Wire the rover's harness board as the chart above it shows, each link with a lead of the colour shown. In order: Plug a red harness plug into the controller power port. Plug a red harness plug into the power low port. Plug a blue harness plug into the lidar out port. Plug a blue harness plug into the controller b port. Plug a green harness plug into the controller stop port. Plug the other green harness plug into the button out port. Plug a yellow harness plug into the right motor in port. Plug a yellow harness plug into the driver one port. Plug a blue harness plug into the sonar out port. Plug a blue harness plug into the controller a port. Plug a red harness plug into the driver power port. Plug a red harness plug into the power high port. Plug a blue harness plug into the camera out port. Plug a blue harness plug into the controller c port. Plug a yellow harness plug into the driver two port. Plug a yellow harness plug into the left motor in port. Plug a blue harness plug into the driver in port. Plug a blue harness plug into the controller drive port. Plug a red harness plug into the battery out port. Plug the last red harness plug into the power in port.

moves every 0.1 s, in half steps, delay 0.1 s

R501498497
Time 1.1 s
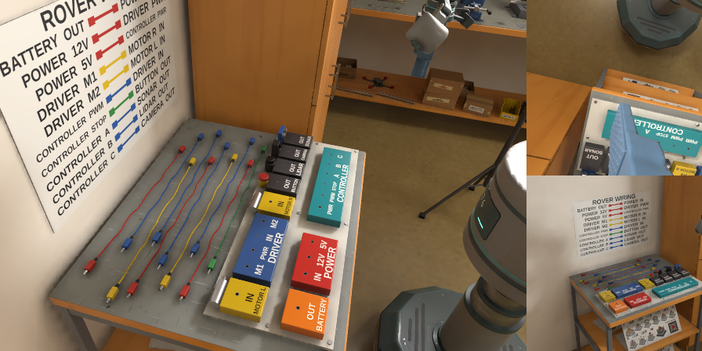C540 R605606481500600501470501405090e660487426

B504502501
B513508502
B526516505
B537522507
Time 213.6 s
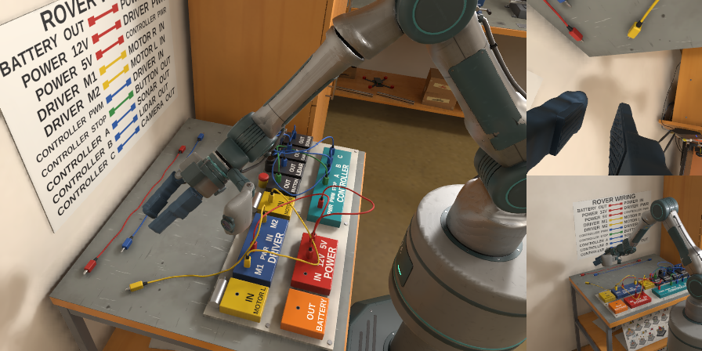C540 R453644374428552453555500416026e566539402

R482612475484524488500
R494594487491516489500
R502568495496508491500
R504536498
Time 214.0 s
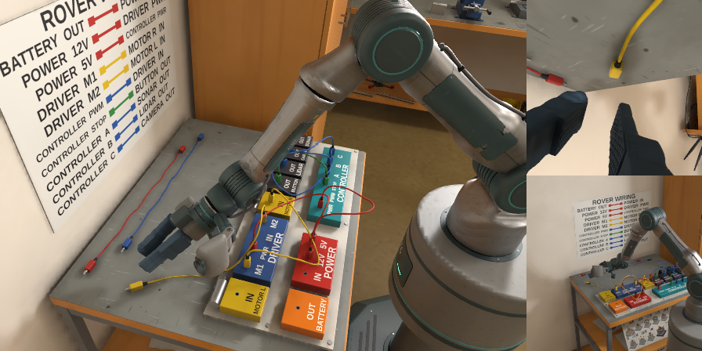C540 R449667369426553459541486410026e551554396

hold
hold
hold
R490510493500498500494
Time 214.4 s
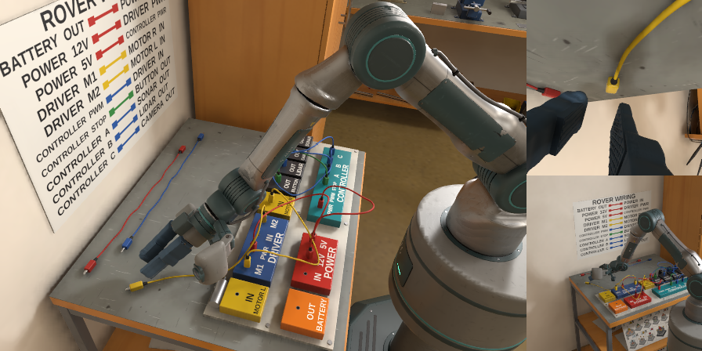C540 R449668369426554459540486410026e550555396

R480522485
R477528484500498500500
R482524484
R489518490
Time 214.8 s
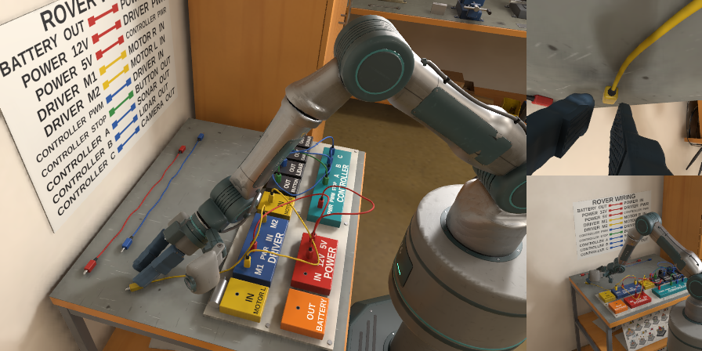C540 R445673366427554458542486410020e547560395

R494514496
R496510502
R500506504
hold
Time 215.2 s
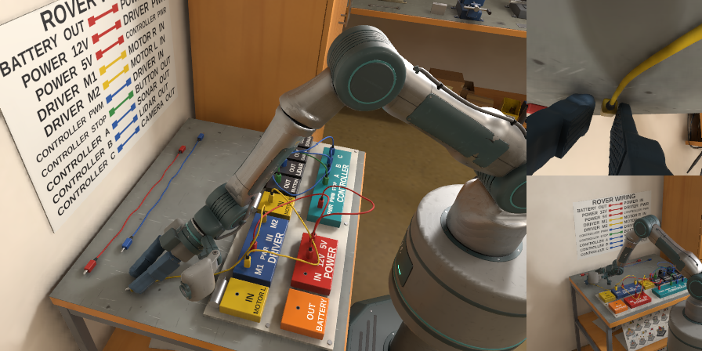C540 R443676365427554458542486410020e545564394

hold
R503504501499498498481
hold
R501504502500500500500
hold
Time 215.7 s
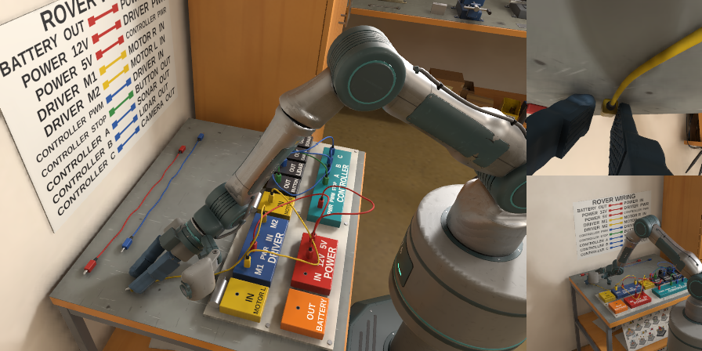C540 R443676365427554457542486410018e545564394

hold
hold
R503500501
R503490501
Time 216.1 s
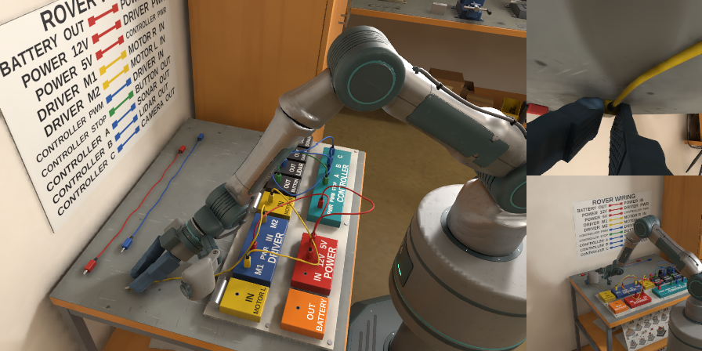C540 R443676365427554457542486410011e545564394

R505476502
R510460502
R513456505
R509470505
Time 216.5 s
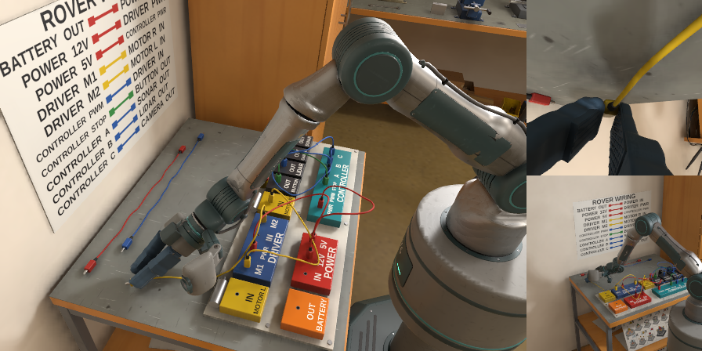C540 R444671365427554458542486410011e547561394

hold
hold
R507470501499496503500
R514440502498492505500
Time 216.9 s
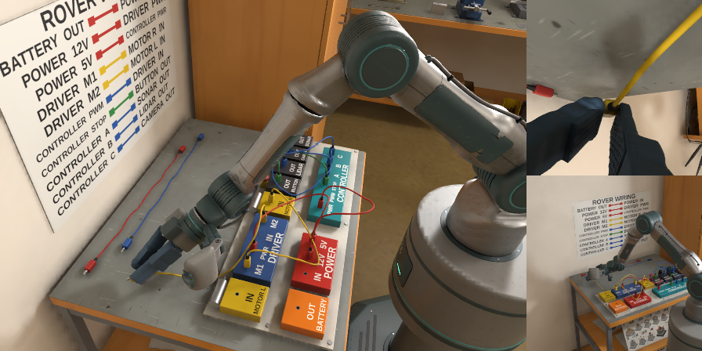C540 R445669366427554457542486410011e548558395

R517410503499482507500
R517396499499470507500
R519388498503462507500
R524392496509458505500
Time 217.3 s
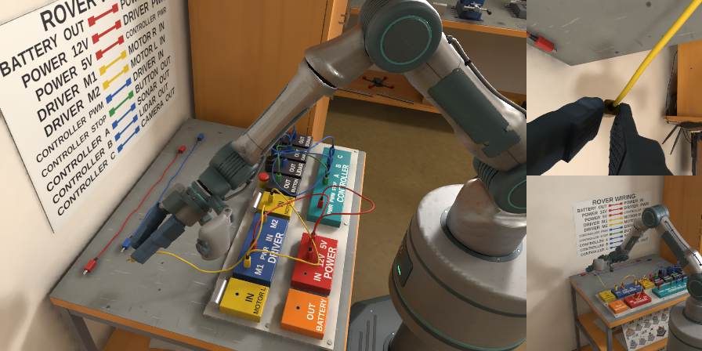C540 R449647366434550444560490421011e557547400

R536402493515456500500
R552416490521454493500
R571436488527456488500
R582454488535458485500
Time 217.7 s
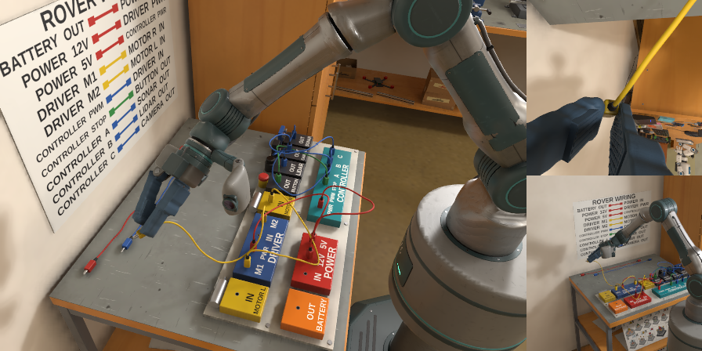C540 R457631364452558434579497439011e564540401

R588472487542460481500
R591486488547462477500
R592500490553464476500
R588512491557468477500
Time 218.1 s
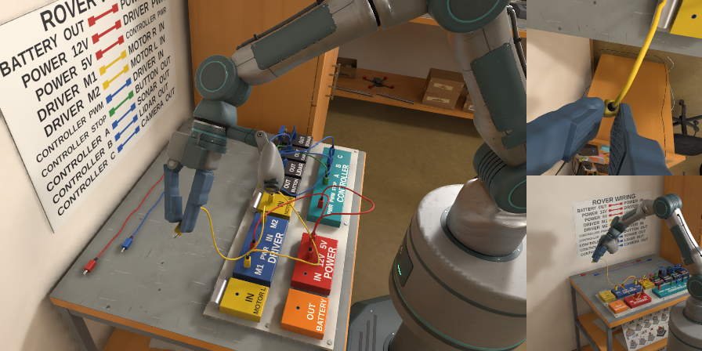C540 R478627361483585450594499466011e575532395

R583528494560470478500
R574544498563472479500
R558560503566474481500
R544570506567476483500
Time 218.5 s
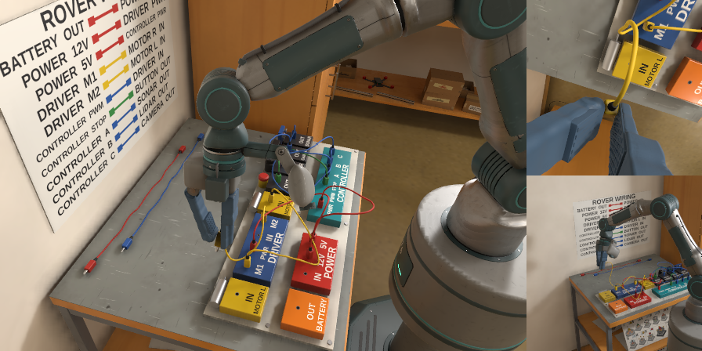C540 R492636360503599490599496485011e575532384

R531578510567476488500
R520582511567476492500
R511582510565476498500
R506580508556478499500
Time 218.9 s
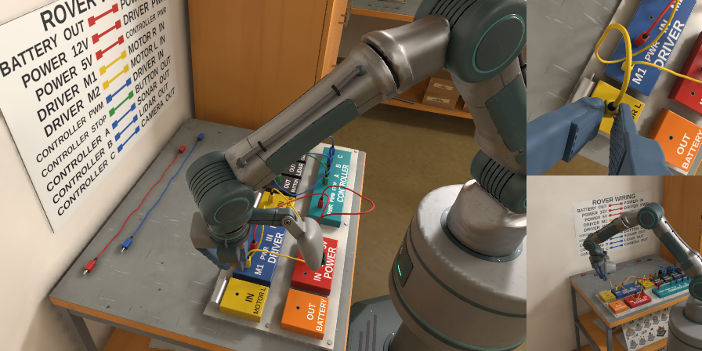C540 R496650362508594532600493497011e569540373

R503568507539484498500
R502552505521490497500
R502526504508496499500
hold
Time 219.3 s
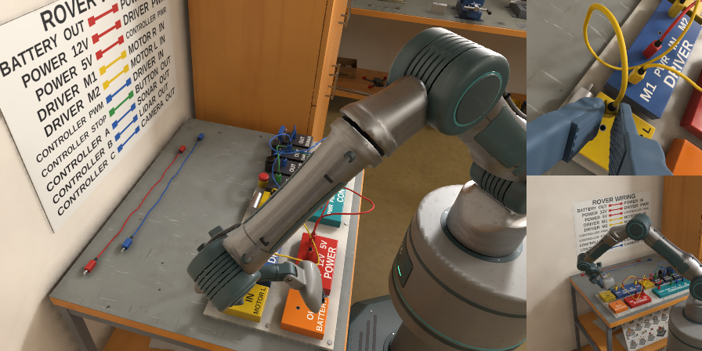C540 R497664363505583555599491505011e561553361

hold
R503498501
hold
R503498501
hold
